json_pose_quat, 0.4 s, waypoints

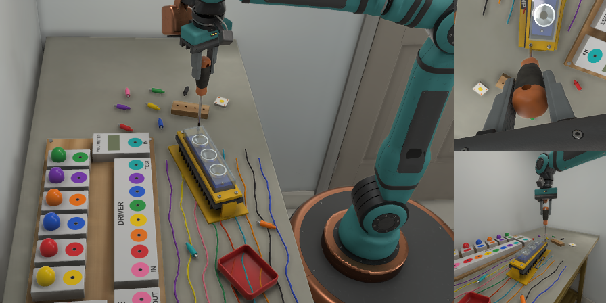R 603 -31 232, 0 0 -100, 83 56 0, 30. Camera 772 1084 971, -17 -74 -65, -99 13 10
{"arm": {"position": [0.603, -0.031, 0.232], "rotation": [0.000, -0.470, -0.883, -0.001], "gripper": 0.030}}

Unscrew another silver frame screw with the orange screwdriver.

{"arm": {"position": [0.601, -0.031, 0.228], "rotation": [0.000, -0.799, -0.602, -0.001], "gripper": 0.021}}
